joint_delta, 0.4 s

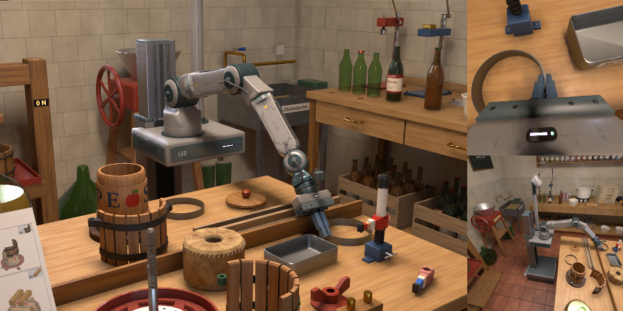R joints -2 70 0 65 -47 5 51, 854 7 21, 66 -5 -75, -7 -100 0, 4. Torso joints 543. Base. Camera 1958 -1068 681, -79 55 -27, 57 82 0

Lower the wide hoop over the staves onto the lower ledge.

R503484506511501506495496 B500500500
